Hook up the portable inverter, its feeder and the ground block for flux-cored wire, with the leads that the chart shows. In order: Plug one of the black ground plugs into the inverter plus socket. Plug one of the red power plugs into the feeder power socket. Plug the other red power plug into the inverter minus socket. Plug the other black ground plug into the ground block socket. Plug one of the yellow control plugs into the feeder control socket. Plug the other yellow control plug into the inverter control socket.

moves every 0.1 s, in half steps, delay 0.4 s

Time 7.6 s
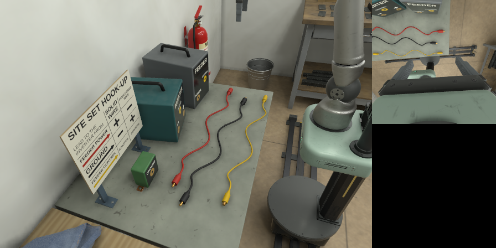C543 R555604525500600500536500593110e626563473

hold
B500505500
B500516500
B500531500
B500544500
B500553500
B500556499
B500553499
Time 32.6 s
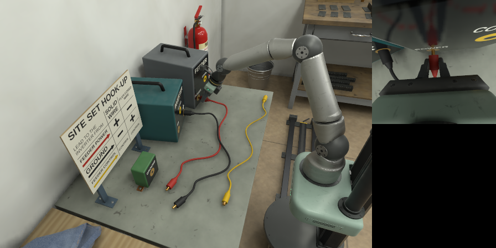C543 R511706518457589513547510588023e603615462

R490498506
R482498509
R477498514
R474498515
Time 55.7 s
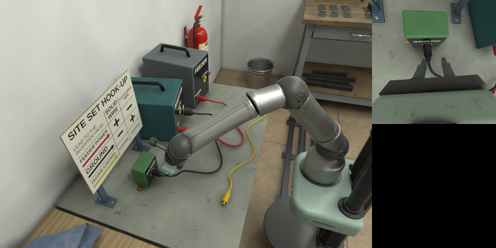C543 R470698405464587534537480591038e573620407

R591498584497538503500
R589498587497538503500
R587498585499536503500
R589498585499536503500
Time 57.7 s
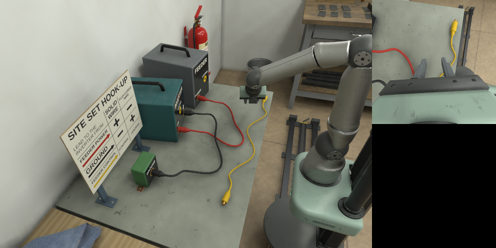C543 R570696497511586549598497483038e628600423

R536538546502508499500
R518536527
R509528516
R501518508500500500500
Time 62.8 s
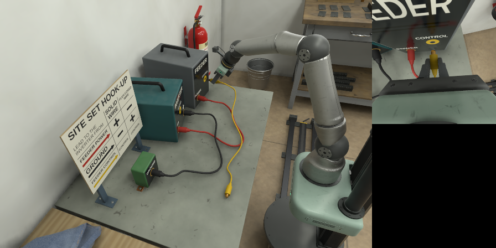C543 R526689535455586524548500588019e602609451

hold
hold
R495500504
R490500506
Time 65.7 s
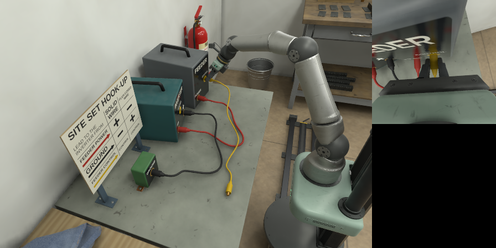C543 R519689538447584508546521586019e599616461

R506500498499500498519
hold
hold
hold
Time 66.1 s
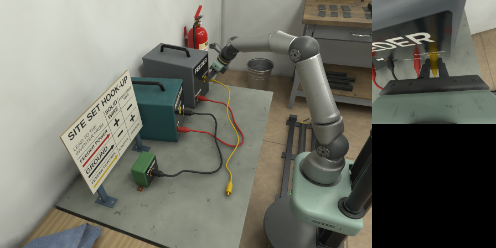C543 R519689538446583509546521586019e600615461

hold
hold
R508484493
R516468487
R530458473500498500500
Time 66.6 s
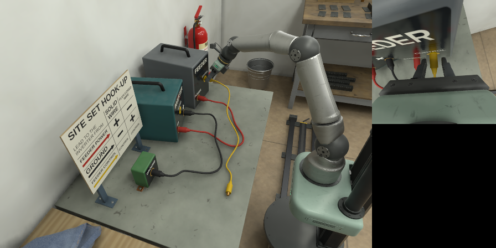C543 R520689538446584509547521586038e600615460

R536458455500492500500
R529470419502480499500
R517490389504468498500
R510502377506458498500
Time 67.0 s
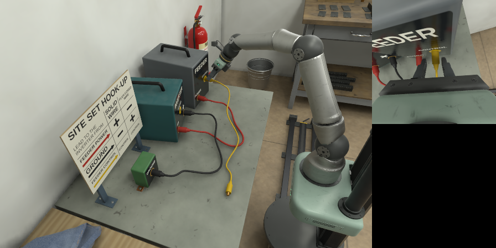C543 R521685536446584509547521586038e602613458

R508506376506454498500
R505508375503454497500
R505508375504454498500
R503510376504454500500
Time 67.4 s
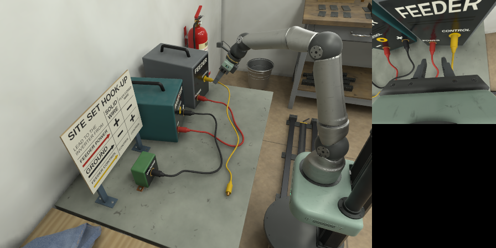C543 R528679516446584501530518594038e610606447

R503510376504454500500
R503512376504454498500
R503512376504454500500
R504512377504454500500
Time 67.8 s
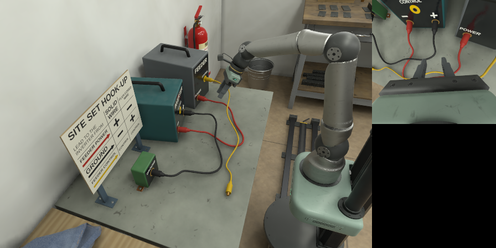C543 R529681488449585486496514599038e617602435

R504510377505454502500
R502512378503454503500
R504514377503456503500
R503516380503456503500
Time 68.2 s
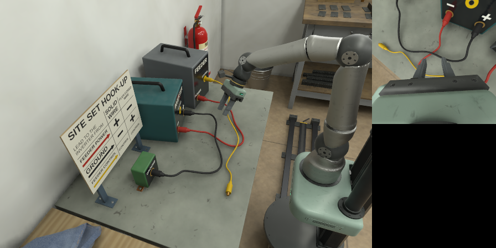C543 R530684461456585472462510592038e622600426

R505516379503454503500
R503518380502454504500
R503522382502456504500
R502530384502458504500
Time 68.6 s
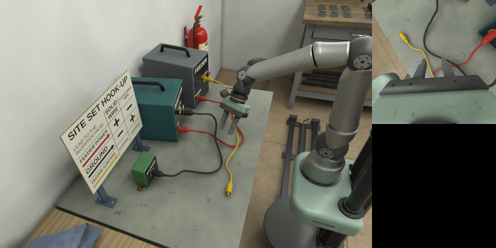C543 R530687433465586462433506574038e625600421

R501540392502462504500
R498552425500476504500
R495558461499488503500
R496548480
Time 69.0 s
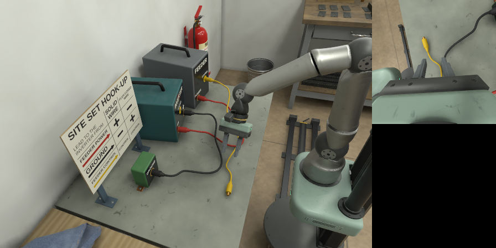C543 R531691407478586454411502546038e624600419

R497532488
R498518494500500500500
R497508499
hold
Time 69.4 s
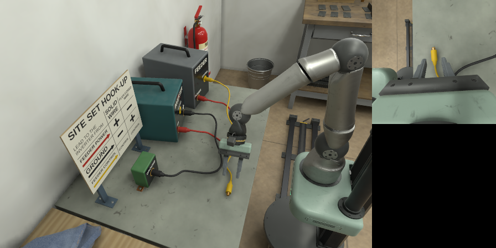C543 R530703392484586451405500531038e615601422

R500500500
hold
hold
R498508496
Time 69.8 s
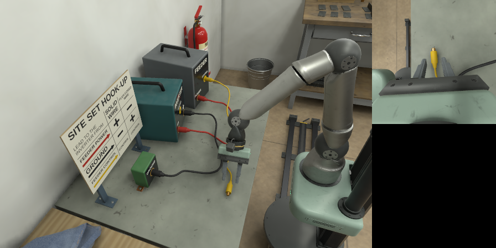C543 R530706391484586451405500531038e611602424

R497516493
R495526489500498500500
R497532486
R497528486
R498520490
R498514496
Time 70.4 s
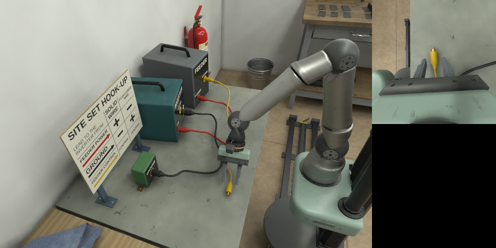C543 R529708390484586451405500531038e610602424

R499508498
hold
hold
R498500501500500500462
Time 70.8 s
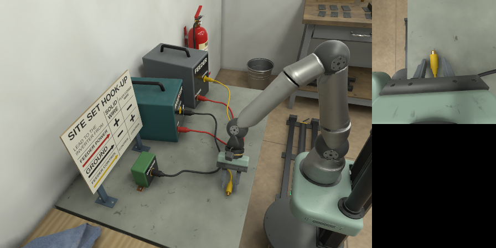C543 R529714387485586451405500530038e605603426

hold
R500500500
hold
hold
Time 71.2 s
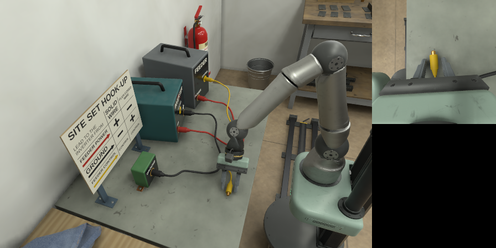C543 R529715387485586451405500530038e604604426

hold
R499482503
R499462507500502500500
R496444521500512500500
R490436539500522500500
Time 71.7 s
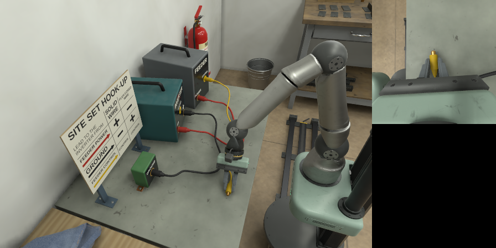C543 R528715387485586451405500530019e604604426

R482442566500536500500
R473456593500548500500
R470468607500552500500
R470474612500554500500
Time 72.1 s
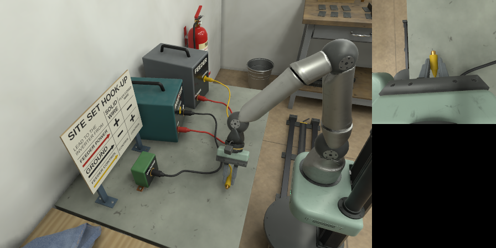C543 R528706391481586452407500536019e610602424

R471478614500554500500
R473482613500554500500
R473486615501554502500
R473486615503554501500
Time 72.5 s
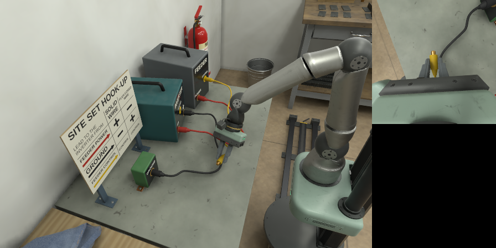C543 R522696411466586461426500567019e619600422

R473486615500554500500
R471486614500554500500
R469486614500554500500
R467486609500552500500
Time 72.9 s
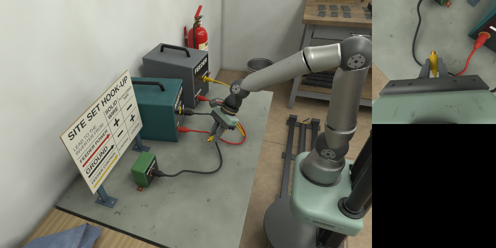C543 R516692437453585479459500591019e620600423

R461492589503542501500
R451498565503530501500
R448502536500516500500
R452502515500506500500
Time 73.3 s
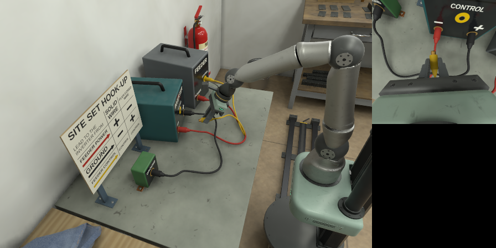C543 R509689462448586499499501600019e616601428

R466500505
R476500504
R484500502
R492500501
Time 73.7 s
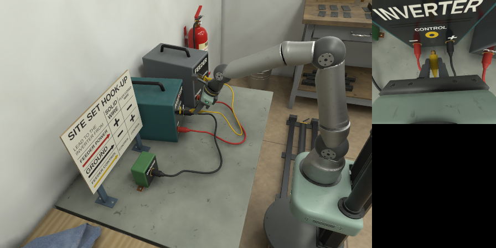C543 R499689475449586509519500598019e606604433

R496500500
hold
hold
hold
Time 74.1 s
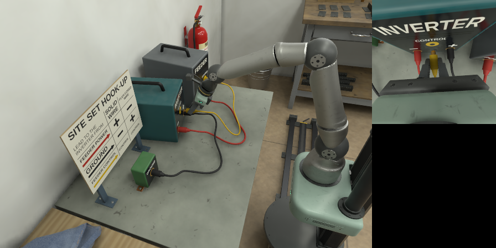C543 R494689476449586510519500598019e601606435

R494498500
R488498503500502500500
R486500503
R487500501
R487498501502500499500
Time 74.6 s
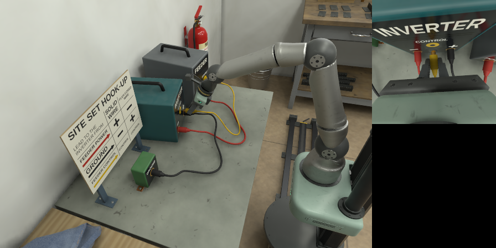C543 R494689476449586510519500598019e601606436

R490498502506500500500
R493500503514500497500
R493500503520500496500
R491500504524500496500
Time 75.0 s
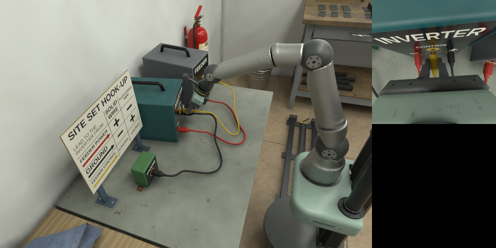C543 R491689476449586510520500598019e598607436

R493498503523500497500
R493498503514500498500
hold
hold
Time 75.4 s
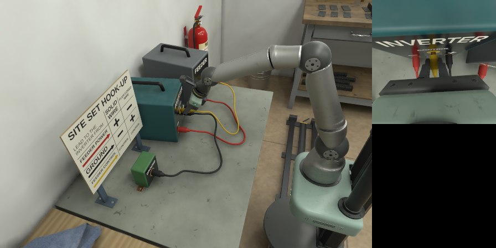C543 R489689477452585520520488597019e596607434

R488500503
R480500504
R474500506
R473500507
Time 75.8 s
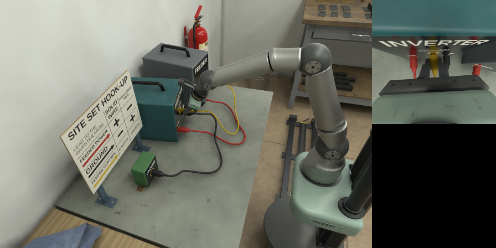C543 R489689477454584527519479596019e595607431

R478500505
R480500504
R488500503
R496500502
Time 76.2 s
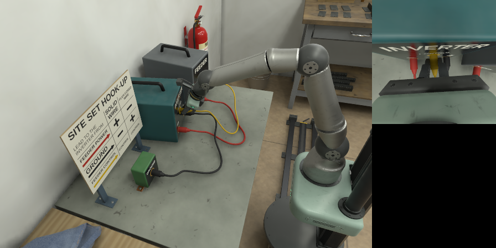C543 R487689477454585527519479596019e593608431

R503500501
R506498500
hold
hold
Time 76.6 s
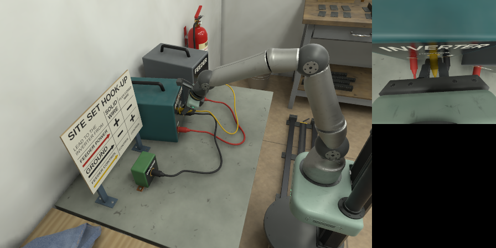C543 R487689477454584528519479596019e594608431

R506498500500500500519
hold
hold
hold
R506494498
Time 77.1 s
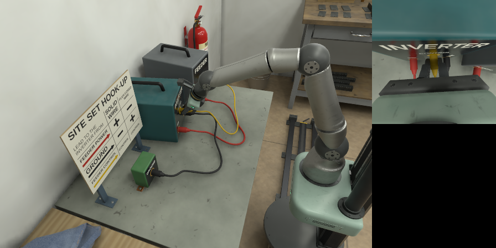C543 R487689477453584528519479596019e595607431

R512480497
R524464495497500499500
R536452492495500498500
R554444489490500497540
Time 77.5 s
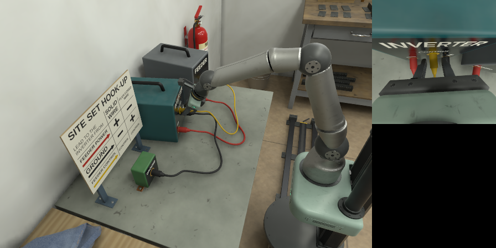C543 R488689477452583528519479596038e595607431

R571442484485500495540
R584446478482500494540
R592454477482500492532
R587462480482502494500
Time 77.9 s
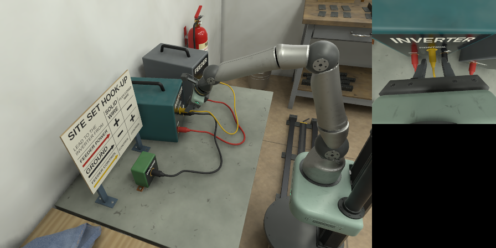C543 R493681476453584526519481596038e601605429

R573472483485502495500
R556482488490500496500
R538488493494500496500
R522494495
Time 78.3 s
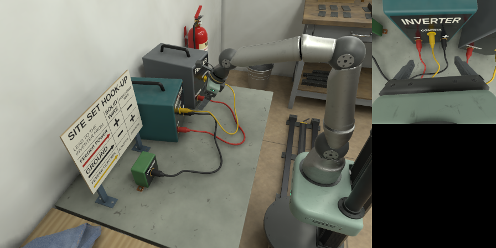C543 R511669471456588516519492598110e618601425

R510498498
R504498500498500501500
hold
R502500499500500500500
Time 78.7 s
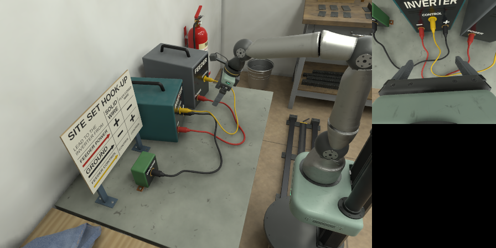C543 R524665469458590509519499598110e627600421

hold
hold
hold
hold
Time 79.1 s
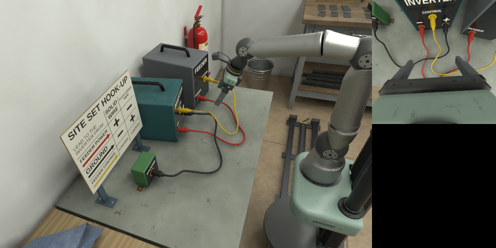C543 R525664468458591508520500598110e629600420

hold
hold
hold
hold
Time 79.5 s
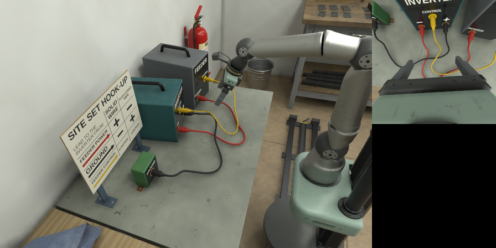C543 R525664468458591508519500598110e629600420

hold
hold
hold
hold
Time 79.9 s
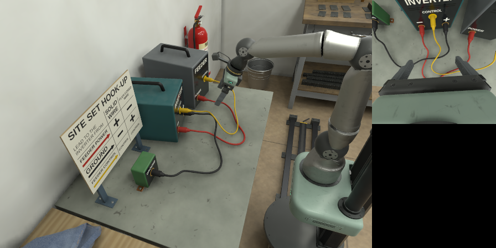C543 R525664468458591508519500598110e629600420

done
